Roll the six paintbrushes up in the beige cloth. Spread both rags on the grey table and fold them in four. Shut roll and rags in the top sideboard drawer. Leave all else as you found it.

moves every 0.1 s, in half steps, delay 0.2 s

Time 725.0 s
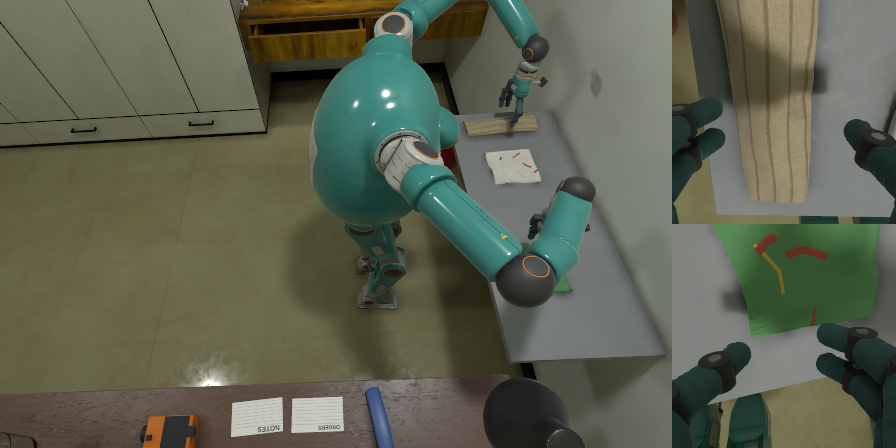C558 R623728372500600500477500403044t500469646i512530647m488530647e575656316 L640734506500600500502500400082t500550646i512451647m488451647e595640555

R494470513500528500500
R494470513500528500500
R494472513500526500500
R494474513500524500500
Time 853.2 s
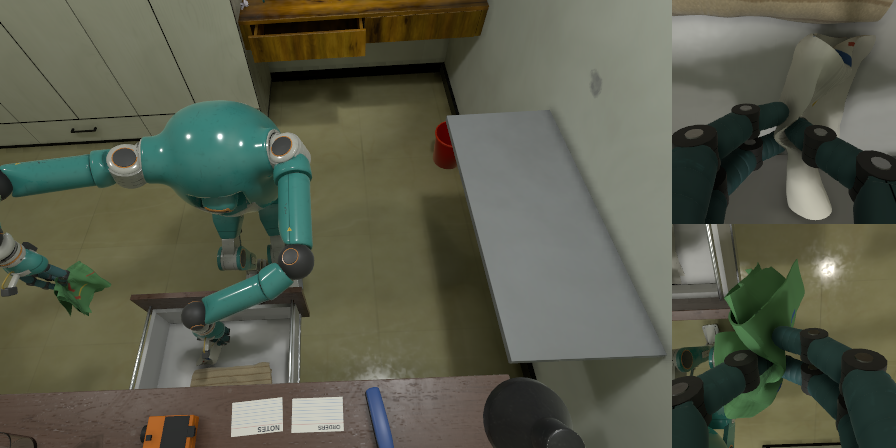C558 R311717347500600500400500496000t500487644i512500645m488501645e268684402 L395795330495600500400495496000t500509645i512495645m488496646e465717358

L520508500500500504500
L520506500500500504500
L520506500500500504500
L520508500
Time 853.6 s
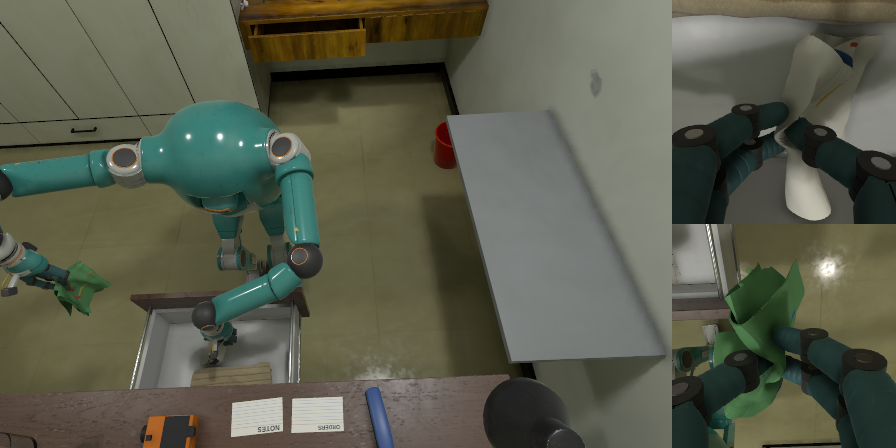C558 R311717347500600500400500496000t500487644i512500645m488501645e268684402 L400797330492600501400492496000t500509645i512495645m488496646e470718359

L520508500498500504500
L518508500
L518508500500500504500
L520508500500500504500
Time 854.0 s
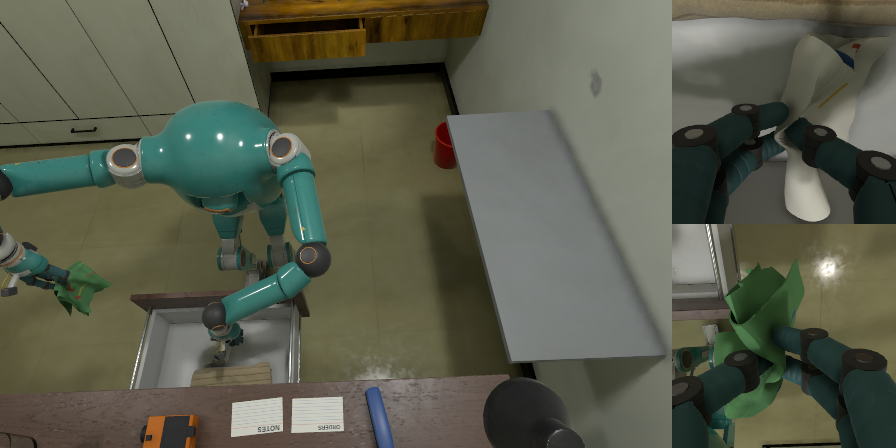C558 R311717347500600500400500496000t500487644i512500645m488501645e268684402 L404799330489599500401489496000t500509645i512495645m488496646e476719360

L520508502500500504500
L518508502500500504500
L518508500500500504500e517498504
L518508500500500504500
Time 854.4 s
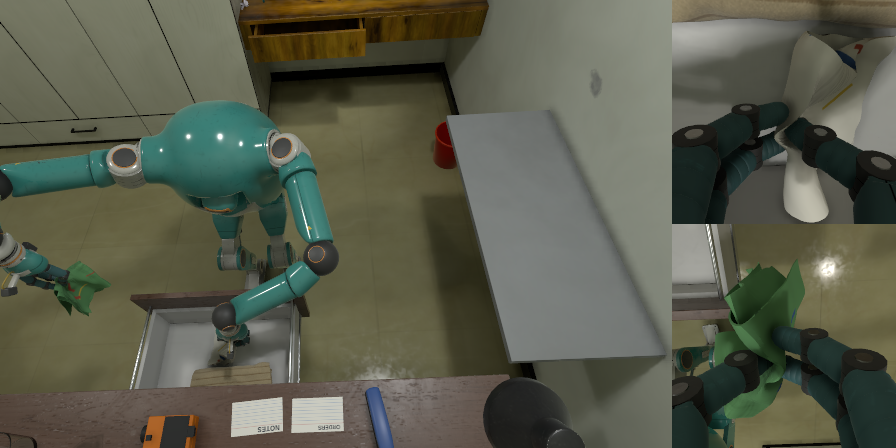C558 R311717347500600500400500496000t500487644i512500645m488501645e268684402 L408801330486599500401486496000t500509645i512495645m488496646e480720361

L518508500498500504500
L518510500498500504500
L518510500500500504500
L516508500500500504500
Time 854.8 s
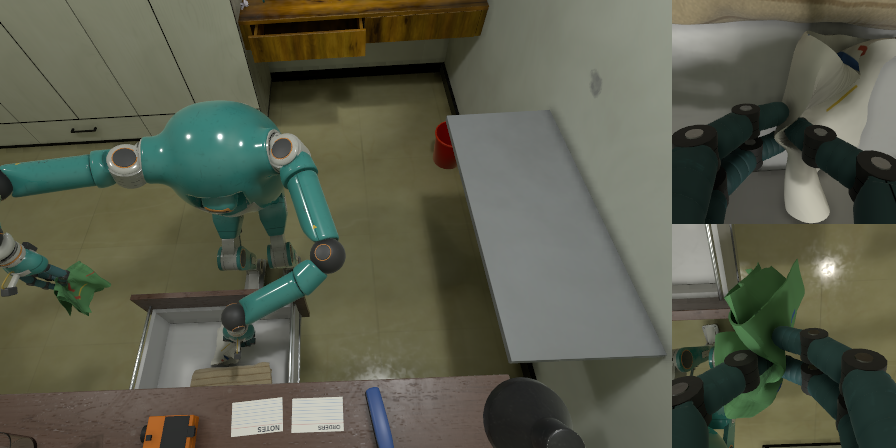C558 R311717347500600500400500496000t500487644i512500645m488501645e268684402 L412803330483599500401483496000t500509645i512495645m488496646e485720363

L516508500500500504500
L516508500500500504500
L516508500500500504500
L516508500498500504500
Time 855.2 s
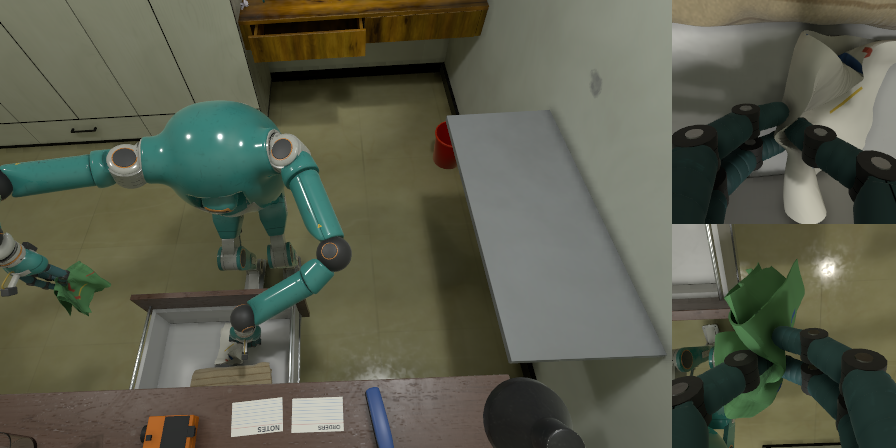C558 R311717347500600500400500496000t500487644i512500645m488501645e268684402 L416805331480598500402480496000t500509645i512495645m488496646e489721365

L516508500498500504500
L516508500
L516508500500500504500
L516508500
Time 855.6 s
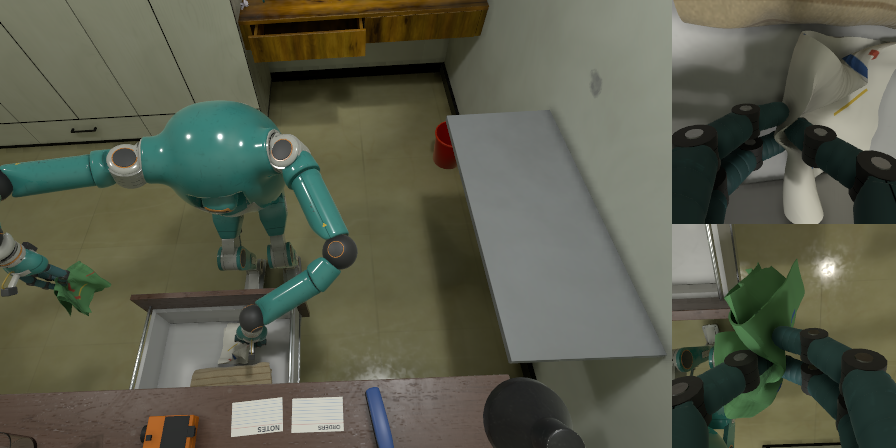C558 R311717347500600500400500496000t500487644i512500645m488501645e268684402 L420806331477597500403477496000t500509645i512495645m488496646e493722367

L516506500500500504500
L516506498
L516506498500500504500
L514506501
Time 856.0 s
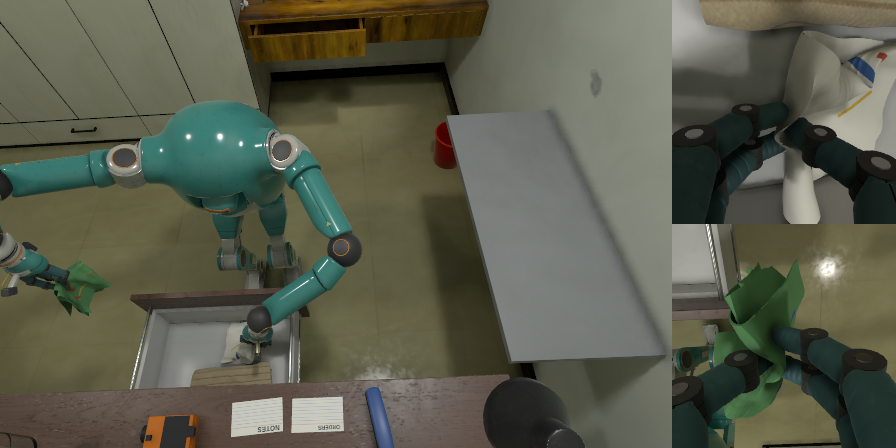C558 R311717347500600500400500496000t500487644i512500645m488501645e268684402 L423808331475597500403475496000t500509645i512495645m488496646e496723369

L514508501498500504500
L514506501
L514506501500500502500
L512506501500500502500
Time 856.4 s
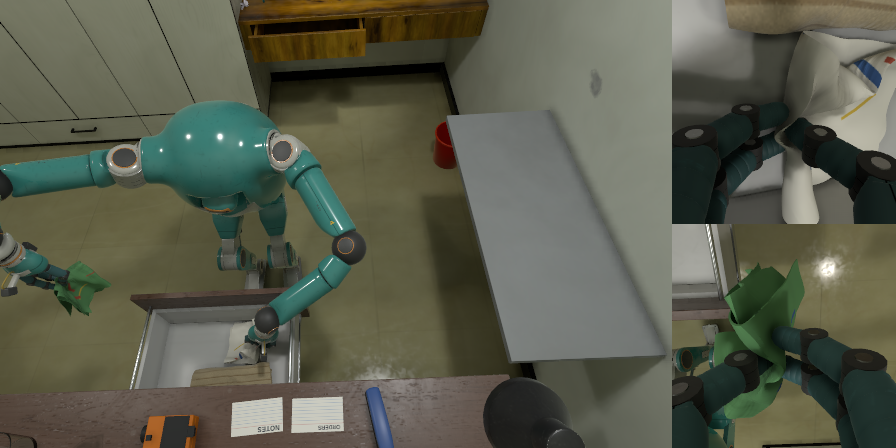C558 R311717347500600500400500496000t500487644i512500645m488501645e268684402 L426809331472596500404472496000t500509645i512495645m488496646e499724371

L508504499
hold
hold
hold
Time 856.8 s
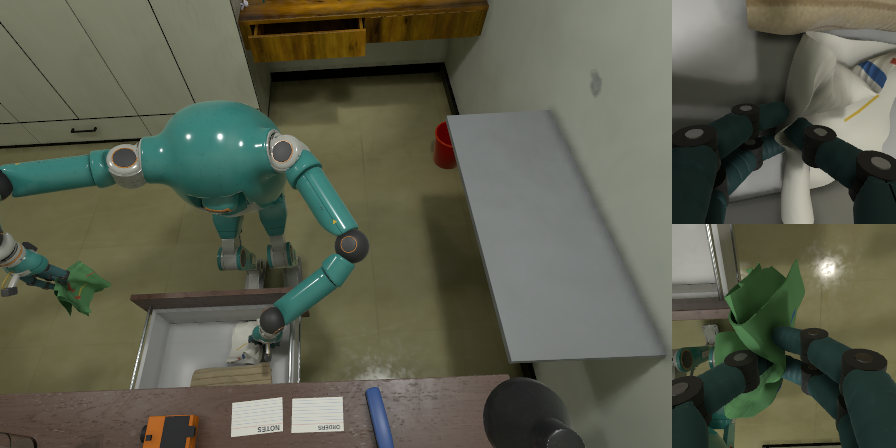C558 R311717347500600500400500496000t500487644i512500645m488501645e268684402 L428810331471596500404471496000t500509645i512495645m488496646e501724372

hold
Lt500484491i500510495m500513493
Lt500495496i500499498m500501497
Lt500509500i500487501m500487500
Lt500514501i500484502m500483501
Lt500515502i500484502m500482501
Lt500508501i500492501m500490500
Lm500497500
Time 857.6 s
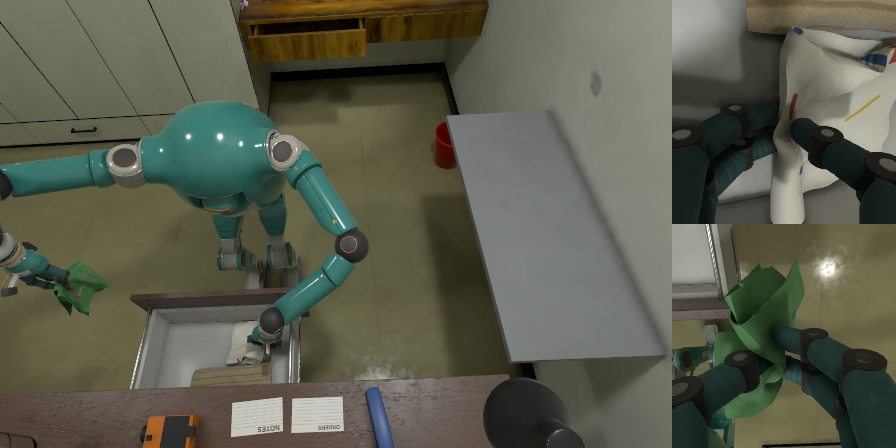C558 R311717347500600500400500496000t500487644i512500645m488501645e268684402 L428810331471596500404471496012t500516644i512486645m488487646e501724372

hold
Lt500499500
L502500500
hold
hold
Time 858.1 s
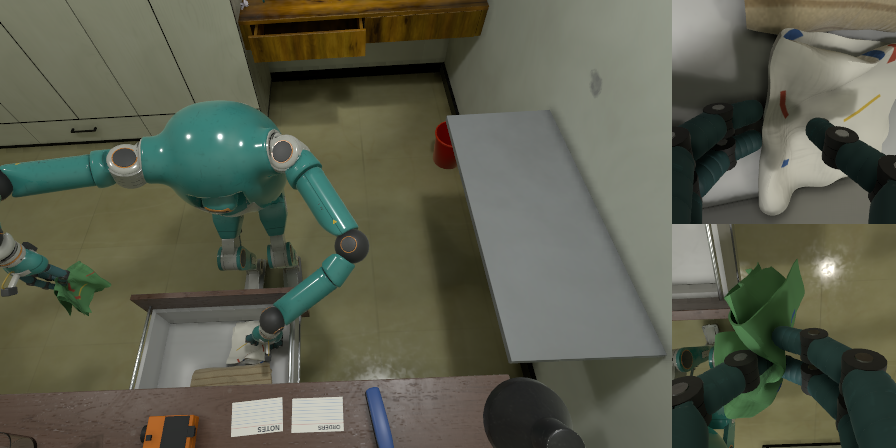C558 R311717347500600500400500496000t500487644i512500645m488501645e268684402 L428810331471596500404471496028t500523645i512478646m488478647e501724372

L500498500
hold
L502498500
hold
hold
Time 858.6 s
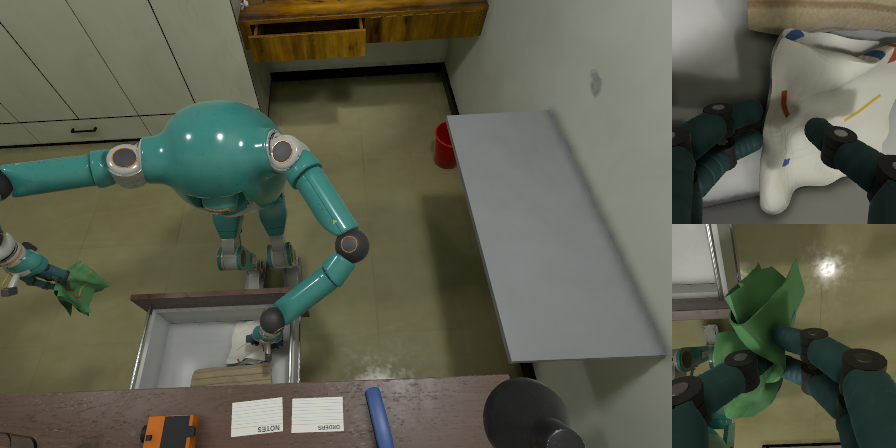C558 R311717347500600500400500496000t500487644i512500645m488501645e268684402 L428810331471596500404471496028t500523645i512478646m488478647e501724372

hold
L506500501501500494500
L514500501501500486500
L516496498500500482500
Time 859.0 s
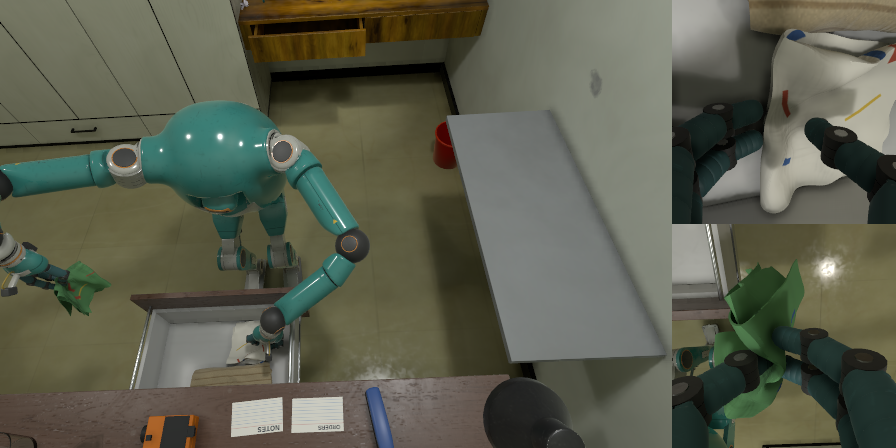C558 R311717347500600500400500496000t500487644i512500645m488501645e268684402 L429810331472596500404472496028t500523645i512478646m488478647e501724372

L516494498500500480500
L514492499500502480500
L512490499500502482500
L510486499501500486500
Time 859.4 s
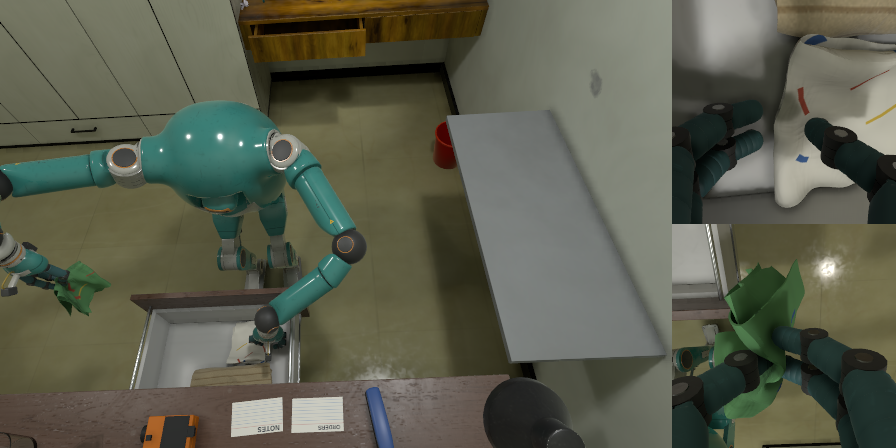C558 R311717347500600500400500496000t500487644i512500645m488501645e268684402 L433809331485599500401485496028t500523645i512478646m488478647e499722370

L506482497501500490500
L502478498501500492500
L500476498
L498476498500500496500
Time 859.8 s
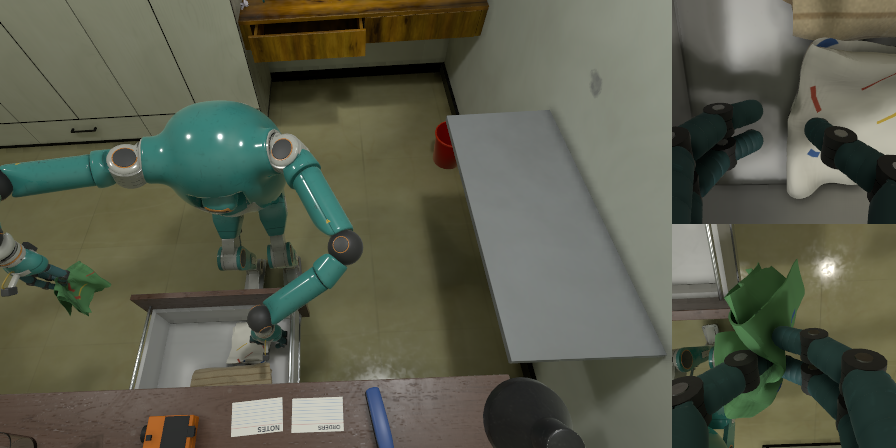C558 R311717347500600500400500496000t500487644i512500645m488501645e268684402 L435806330495600500400495497028t500523645i512478646m488478647e496719368

L500476496500500496500e495478494
L498474496500500496500
L498474496
L495474494
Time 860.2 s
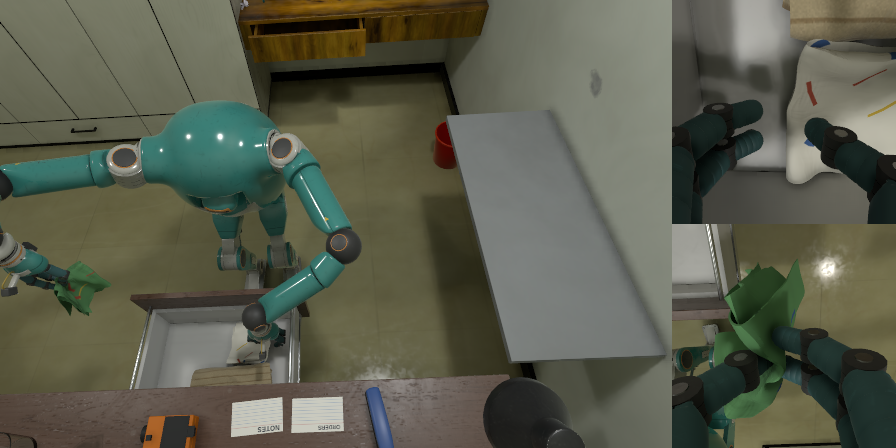C558 R311717347500600500400500496000t500487644i512500645m488501645e268684402 L434800329498600500400498497028t500523645i512478646m488478647e495715367

L495474494
L495474492
L495474492
L493474493500500502500
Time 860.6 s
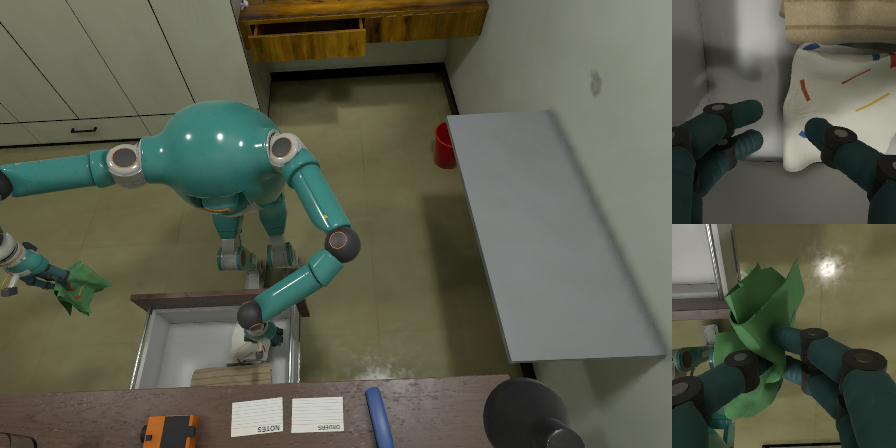C558 R311717347500600500400500496000t500487644i512500645m488501645e268684402 L434794328499600500400499496028t500523645i512478646m488478647e495712366

L495474492
L495476490500500502500
L495476490
L493474493500500502500
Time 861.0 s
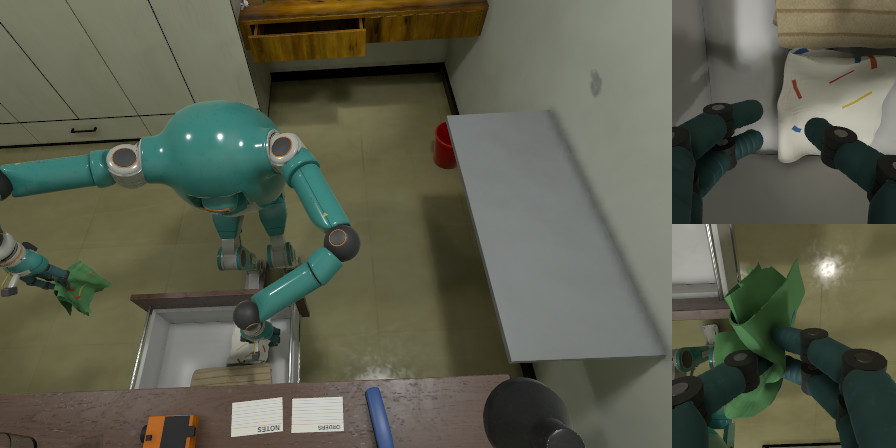C558 R311717347500600500400500496000t500487644i512500645m488501645e268684402 L432789326498600500400498496028t500523645i512478646m488478647e494709366

L493474493500500502500
L495476492500500502500
L495476492
L495476492500500502500
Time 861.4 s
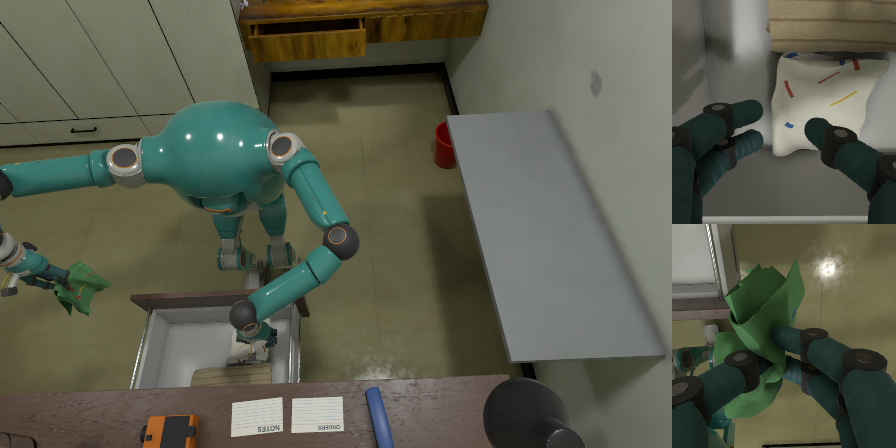C558 R311717347500600500400500496000t500487644i512500645m488501645e268684402 L431783325496600500400496496028t500523645i512478646m488478647e494707366

L493478493
L495478492500500502500
L495478492
L497480492500500502500
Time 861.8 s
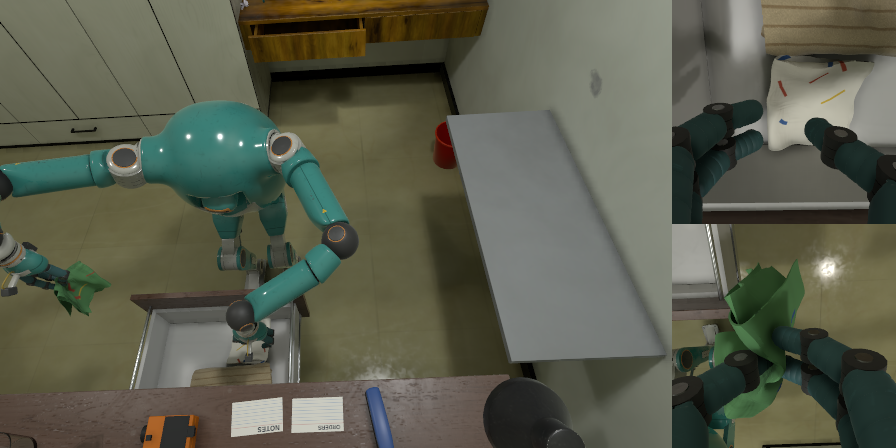C558 R311717347500600500400500496000t500487644i512500645m488501645e268684402 L430778323495600500400495496028t500523645i512478646m488478647e493705365

L495480494
L495480494
L495480494500500502500
L495482492
